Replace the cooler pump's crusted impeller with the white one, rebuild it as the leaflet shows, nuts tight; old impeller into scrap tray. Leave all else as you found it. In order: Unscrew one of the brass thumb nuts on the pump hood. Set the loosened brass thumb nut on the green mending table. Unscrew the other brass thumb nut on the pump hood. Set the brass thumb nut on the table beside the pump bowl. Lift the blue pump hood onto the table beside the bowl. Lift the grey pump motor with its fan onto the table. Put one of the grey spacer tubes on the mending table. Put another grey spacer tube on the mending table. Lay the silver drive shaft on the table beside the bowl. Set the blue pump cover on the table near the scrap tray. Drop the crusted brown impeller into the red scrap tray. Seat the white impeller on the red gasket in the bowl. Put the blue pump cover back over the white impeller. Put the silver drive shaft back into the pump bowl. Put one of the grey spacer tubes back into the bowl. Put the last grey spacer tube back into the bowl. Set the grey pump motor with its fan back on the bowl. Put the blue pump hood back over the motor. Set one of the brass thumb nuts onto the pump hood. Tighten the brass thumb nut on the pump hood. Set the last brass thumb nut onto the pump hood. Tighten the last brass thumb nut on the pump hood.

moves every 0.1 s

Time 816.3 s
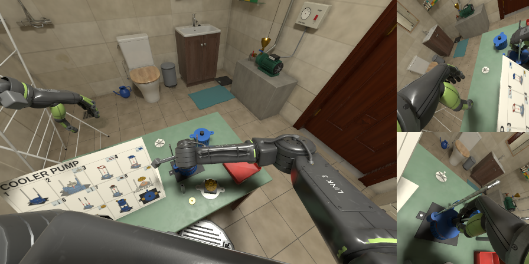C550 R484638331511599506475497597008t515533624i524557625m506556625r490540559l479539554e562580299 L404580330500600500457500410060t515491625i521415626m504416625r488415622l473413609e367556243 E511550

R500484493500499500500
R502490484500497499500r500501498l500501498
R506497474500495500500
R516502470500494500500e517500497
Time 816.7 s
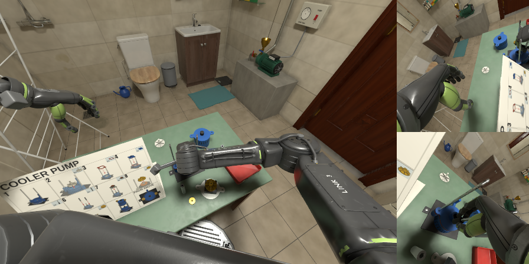C550 R486635323511599506469497595008t515533624i525557625m506556625r490540557l479540552e565579299 L404580330500600500457500410060t515491625i521415626m504416625r488415622l473413609e367556243 E511550

R526505474500494500500r499501499l500501499e527499495
R537507484500493500500e538497491
R544510493499493500500e547496487
R548513504500495500500r500502499l500501500e548494483
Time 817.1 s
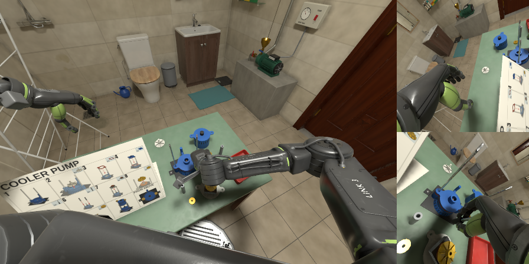C550 R502639318510599507460497592008t515533624i525557625m506556625r490541556l478541551e581578296 L404580330500600500457500409060t515491625i521415626m504416625r488415622l473413609e367556243 E511550

R547516511500497500500e543495481
R542517517e535495482
R536518518e526497485
R524515514e515500490
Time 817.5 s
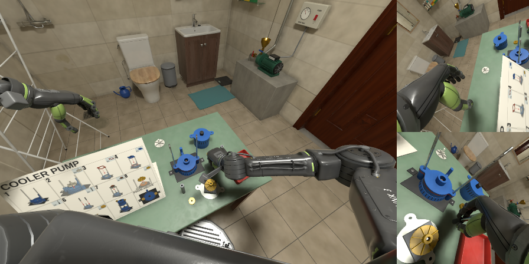C550 R519647325510599507459498591008t515533624i525557625m506556625r490543556l478542551e596576288 L404580330500600500457500410060t515491625i521415626m504416625r488415622l473413609e367556243 E511550

R514514509e507503494
R506515503e501507497
R502516500e498509498
R500514499
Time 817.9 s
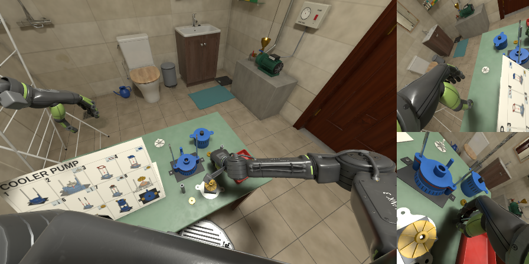C550 R521654327510599507458498591008t515533624i525557625m506556625r490543556l478542551e598579286 L404580330500600500458500409060t515491625i521415626m504416625r488415622l473413609e367556243 E511550

R500510499
hold
R501501499
hold
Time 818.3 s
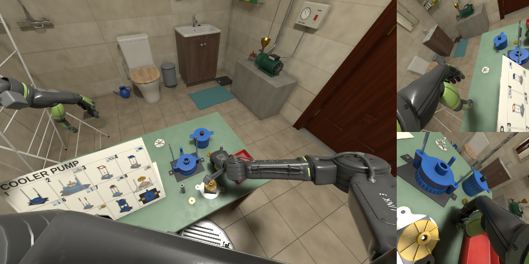C550 R521656327510599508458497591008t515534624i525557625m506556625r490543556l478542551e597580286 L404580330500600500457500409060t515491625i521415626m504416625r488415622l473413609e367556243 E511550

hold
R501500499t502512496i498493497m499495497
R501499499t501504499i499498499m500498499
Rt500499500i500501500m500501500
Rt500497500i500503500m501503500
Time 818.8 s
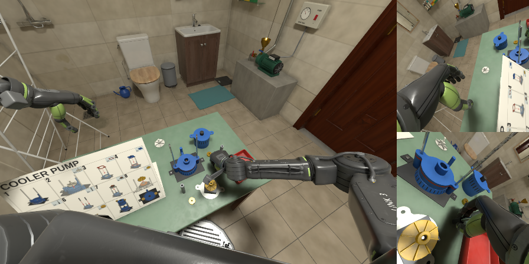C550 R521656327510599507458498591010t515533624i525559626m506557625r490543556l478542551e597580286 L404580330500600500457500409060t515491625i521415626m504416625r488415622l473413609e367556243 E511550

R501498499t500495500i500505500m500505500
R501496499t500483500i500518500m500520500r500498504l501498503
R500488499t500481500i499522500m500524500r500499504l500499503
R500479499t500486500i499516500m500518500r500498507l500499504
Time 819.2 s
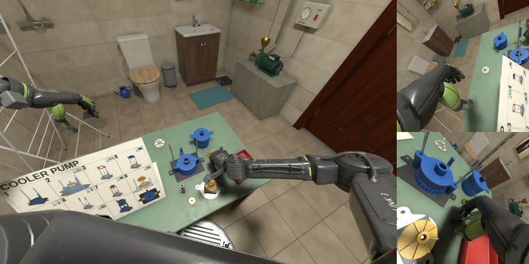C550 R521654327510599507459498591041t515519624i525575626m506574625r490541559l478541553e597579286 L404580330500600500457500410060t515491625i521415626m504416625r488415622l473413609e367556243 E511550

R501471499m500507500l500499502e505482504
R501466498r500500504l501498504e505478505
R501466499r500500502e506479504
R500470498r500500502l501499504e502483504
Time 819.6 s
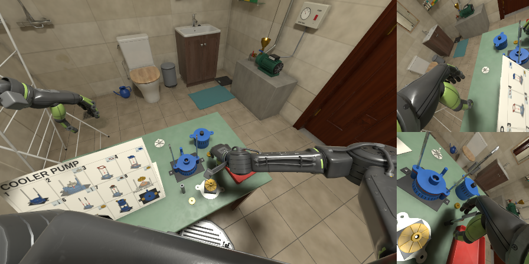C550 R521641327510599508459497591054t515512624i524581626m506581625r490541564l479539557e600571287 L404580330500600500457500410060t515491625i521415626m504416625r488415622l473413609e367556243 E511550

R495481496r500500502l500500502
R489493491
R477499483r500500501
R467501476
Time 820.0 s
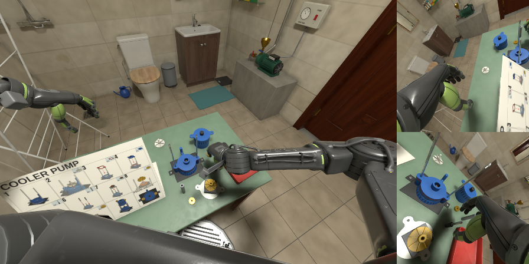C550 R516636323510599507459497591054t515512624i524581626m506581625r490541566l478539559e596571290 L404580330500600500457500409060t515491625i521415626m504416625r488415622l473413609e367556243 E511550

R458500475500500499500e459513519
R453498479500500498500e451510521
R455498492e451508517
R460499505499500499500e457506512
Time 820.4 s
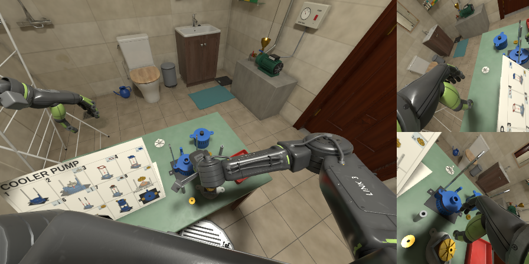C550 R496636316512599507459498591054t515512624i524581626m506581625r490540566l478539559e577576298 L404580330500600500457500409060t515491625i521415626m504416625r488415622l473413609e367556243 E511550

R468500522499500499500e466500509
R475502533500499499500e472497507
R484502533e480496505
R492503526500500500500
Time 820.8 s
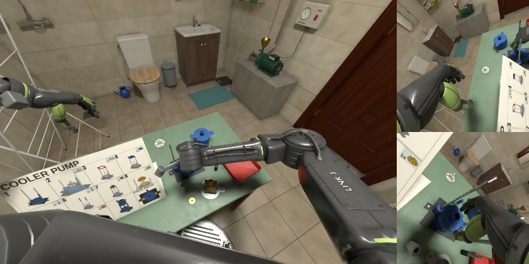C550 R485637327514599506458500591054t515512624i524581626m506581625r490540566l478539559e565575301 L404580330500600500457500409060t515491625i521415626m504416625r488415622l473413609e367556243 E511550

R498507514
R501510504501500500500
R501507499
hold
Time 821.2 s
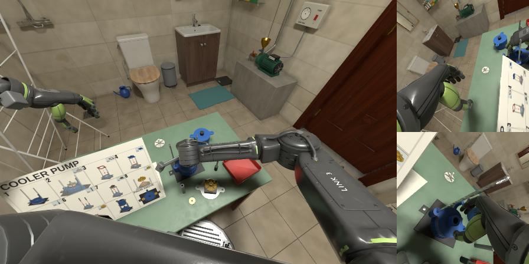C550 R484641331515599506458500591054t515512624i524581626m506581625r490540566l478539559e564577300 L404580330500600500457500410060t515491625i521415626m504416625r488415622l473413609e367556243 E511550

hold
R501499499
R501500499t500505500i500495500m500495500
R501506500
R501513500t500505500i500495500m500495500
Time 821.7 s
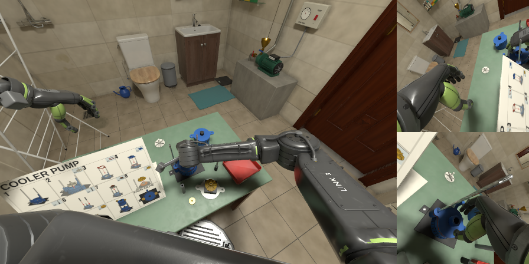C550 R484642331514599507458500591047t515516624i524578626m506577625r490540566l478539559e564577300 L404580330500600500457500409060t515491625i521415626m504416625r488415622l473413609e367556243 E511550

R501516500t500504500i500494500m500495500
R501515499t500504500i500494500m500495500
R500509499i500494500m500495500
Rt500504500i500494500m500495500
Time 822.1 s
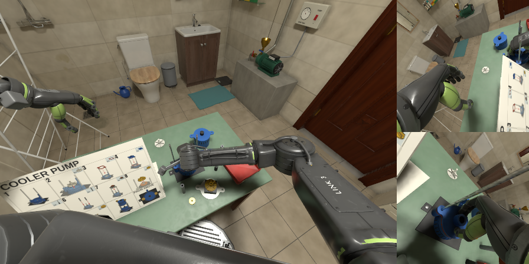C550 R484648331514599507458500591036t516520624i524571626m506572625r490540566l478539559e563581299 L404580330500600500457500409060t515491625i521415626m504416625r488415622l473413609e367556243 E511550

Rt499504500i500494500m500495500
R501499499i500494500m500495500
Rt500504500i500499500m500495500
Rt500504500i500499499m500495500
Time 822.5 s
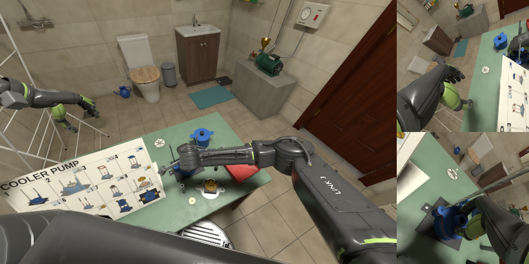C550 R484648332514599507458500591027t515524624i524567626m506566626r490540566l478539559e563581299 L404580330500600500457500410060t515491625i521415626m504416625r488415622l473413609e367556243 E511550

Rt500501500i500496499m500499500
Rt501507498i499492498m500497498r500500499l501500499
Rt501512497i499490498m500494497r500500497l501500497
Rt501512497
Rt501513497i498490498m499494498r500500497
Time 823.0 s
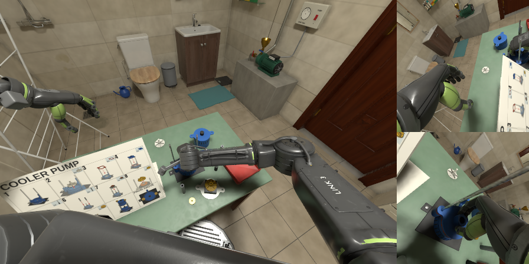C550 R484648332514599507458500591025t515525624i524565626m507565625r490540563l479539557e563581299 L404580330500600500457500410060t515491625i521415626m504416625r488415622l473413609e367556243 E511550

R501498498r500500497l501501497
R501495498t501514497i498490497m499493498
R501489499t502515496i498488496m500493497r500500497
R501481499500499500500r500500497l500500498e502489504
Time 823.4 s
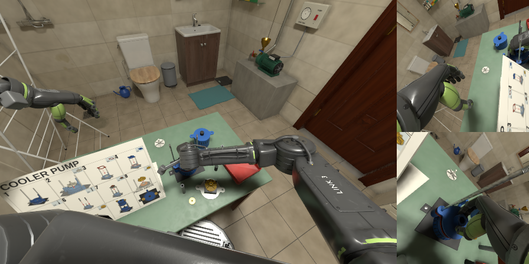C550 R484646331514599507458500591024t515526624i524565626m506564625r490540560l479540554e563580299 L404580330500600500457500410060t515491625i521415626m504416625r488415622l473413609e367556242 E511550

R501471498l500500498e502483506
R501461498r500501497e502478507
R502453499e501473508
R502447499t501515496l500501499
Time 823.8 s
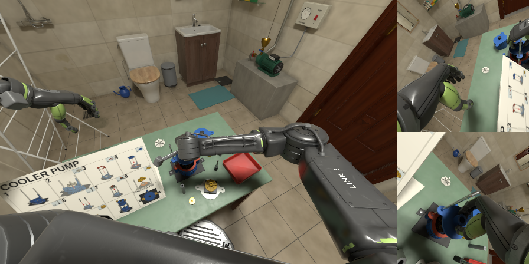C550 R484628331514599507458500591024t515526624i524566626m506564625r490541557l479540552e565571302 L404580330500600500457500410060t515491625i521415626m504416625r488415622l473413609e367556242 E511550

R501445498
R501444498r499501499
R502447499e500471504
R502450499r500501499l500501499e499471503
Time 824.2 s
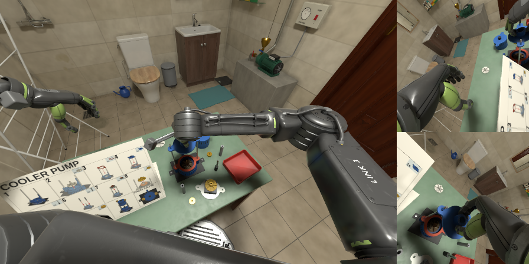C550 R484605331514599507458500591024t515526624i524566626m506564625r490542556l479541551e566560304 L404580330500600500457500410060t515491625i521415626m504416625r488415622l473413609e367556242 E511550

R503459500e498475502
R507470504500501500500
R517477515500502500500
R526483525500503500500
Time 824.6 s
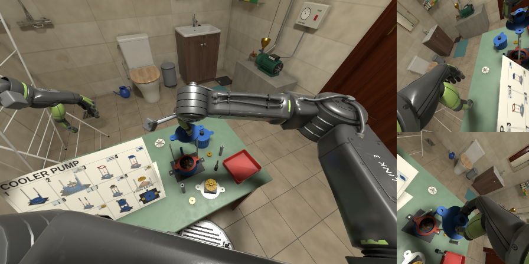C550 R489593336514599507460500591024t515525624i524565626m506564625r490542556l478542551e569551304 L404580330500600500457500409060t515491625i521415626m504416625r488415622l473413609e367556243 E511550

R534491531500503500500
R539499533500504500500
R542508531500504500500
R542516527500504500500
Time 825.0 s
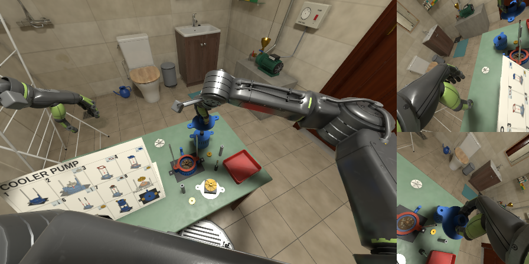C550 R506595350515599505465500594024t515525624i524565626m506564625r490542556l478542551e579552301 L404580330500600500457500410060t515491625i521415626m504416625r488415622l473413609e367556243 E511550

R541523523500504500500e524512490
R539529520501504500500e521514490
R537534517501504500500e518518490
R534537514500504501500e516519490
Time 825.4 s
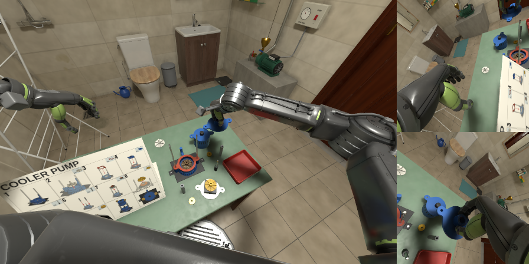C550 R522608359515599504470500596024t514525624i524565626m506564625r490542556l478542551e589559296 L404580330500600500457500410060t515491625i521415626m504416625r488415622l473413609e367556242 E511550

R533539512500504501500
R531541510501504500500
R528544509501504500500
R527545508500504500500
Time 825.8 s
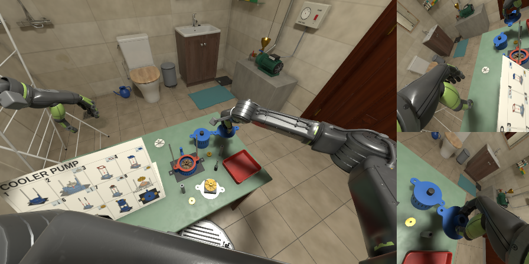C550 R535627364515599503476500597024t514525624i524565626m506564625r490542556l478542551e594568292 L404580330500600500457500409060t515491625i521415626m504416625r488415622l473413609e367556242 E511550

R525546507500504500500e501521493
R523547506501504500500e499520494
R518547504501504500500e495521495
R513544503501504500500e492522496
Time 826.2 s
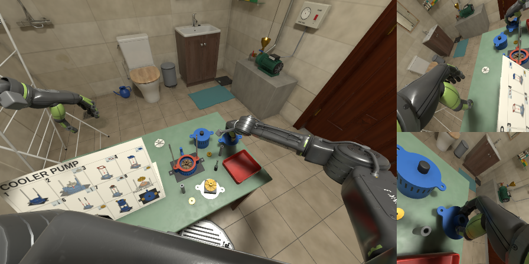C550 R544648366515599502482501598024t514525624i524565626m506564624r490542556l478542551e594577289 L404580330500600500457500409060t515491625i521415626m504416625r488415622l473413609e367556242 E511550

R507536501e491519497
R502527499
R501517499
R501511499
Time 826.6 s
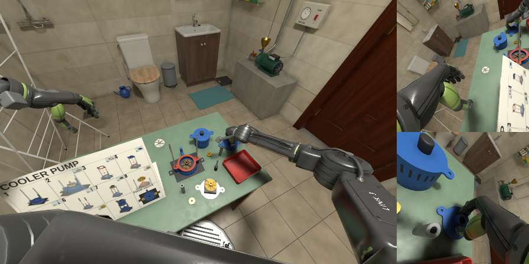C550 R545659367516599503483500599024t514525624i524565626m506564625r490542556l478542551e591584288 L404580330500600500457500409060t515491625i521415626m504416625r488415622l473413609e367556242 E511550

hold
R500501499
Rt502516496i499490497m500495499r499501500
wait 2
Lt500503500i499497500m500505498r500502500
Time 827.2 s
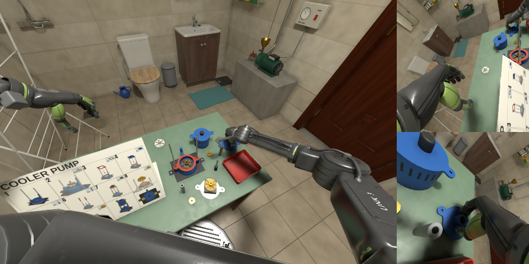C550 R545659367515599503483500599024t514525624i524564625m506564625r490543556l478542551e590584288 L404580330500600500457500409060t515491625i521415626m504416625r488415622l473413609e367556243 E511550

Lt500509501i498491501m500519489r500516495l501508501
Lt500514500i496487500m501537469r501538478l504530495
Lt500515499i495483498m502533460r502540458l507548473
Lt500513498m502519463r503526456l505538454
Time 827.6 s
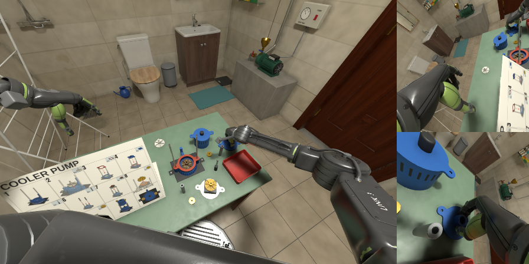C550 R545659367515599503483500599024t514525624i524564625m506564625r490543556l478542551e590584288 L404580330500600500457500409065t515506624i516398625m505454589r489457590l478455594e367556243 E511550

Lr502509470l503517460
Lr500502488l500501479
Lm500500497l500498493
Lr500500498
L502499500r500500498l500499497
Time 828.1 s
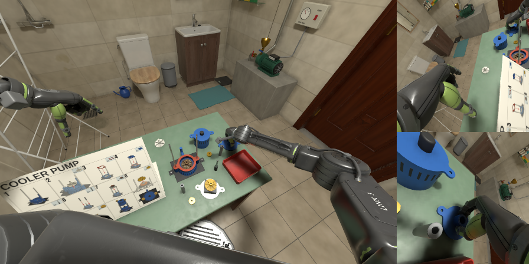C550 R545659367515599503483500599024t514525624i524564625m506564625r490543556l478542551e590584288 L404580330500600500457500409071t515512623i515395624m506456575r490461569l479461561e367556243 E511550

L504501502498498498500r500500498
L507503504495496497500r500500498
L511504506492495496500
L515505509489493495500r500499499e501497526
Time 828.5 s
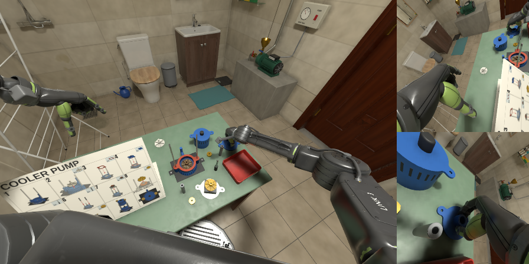C550 R545659367516599503483500599024t514525624i524565625m506564625r490543556l478542551e590584288 L406581332504600493462495408071t515512623i515395624m506456575r490461567l479461560e367555247 E511550

L518507512487490494500r500499499
L521508513485488495500
L523509514483486496500
L525509515482484498500
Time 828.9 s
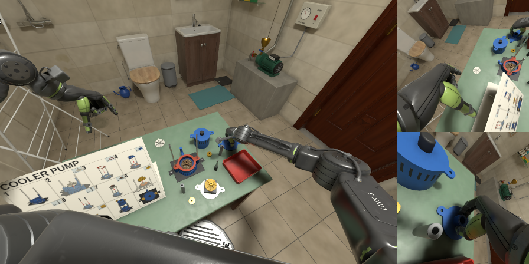C550 R545659367516599503483500599024t514525624i524564625m506564625r490543556l478542551e590584288 L415585337515595473477476406071t515512623i515395624m506456575r490460566l479461560e368551262 E511550

L526509516481481501500e513486544
L526510517481479504500e517482546
L525509517482477506500e520479544
L524508516484474510500e524478543
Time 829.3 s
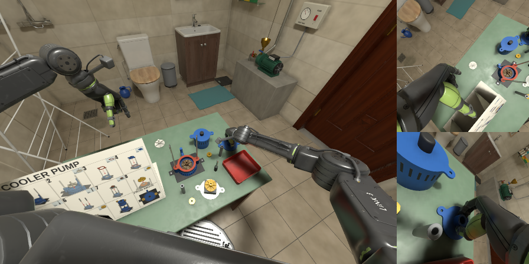C550 R545660367515599503483500599024t514525624i524564625m506564625r490543556l478542551e590585288 L426590344524585453507450414071t515512623i515395624m506456575r490460566l479461560e375544281 E511550

Rt503517496m500495498 L522506516486473514500e529478543
L520504517489472516500e533476541
L517503518493472518500e536475537
L514500518497472520500e538476533
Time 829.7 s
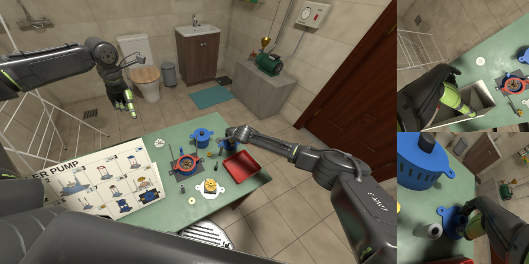C550 R545659367515599503483500599024t514525624i524565625m506564625r490543556l478542551e590584288 L434591352526582449552444435071t515512623i515395624m506456575r490460566l479461560e388534298 E511550

L512497516500472521500e539478529
L509493516503473521500e539479524
L507491516506475521500e539481521
L506489514508478519500e537481516
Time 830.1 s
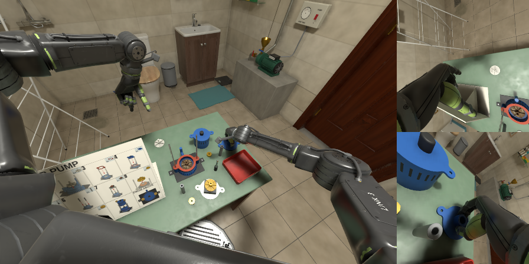C550 R544659367515599503483500599024t514525624i524565625m506564625r490543556l478542551e590584288 L438590360517590461587467463071t515512623i515395624m506456575r490460566l479461560e404524309 E511550

L506488512509481517500e534484512
L505487511510484515500e530488510
L503488509509487513500e525491508
L503489506508489510500e521492506
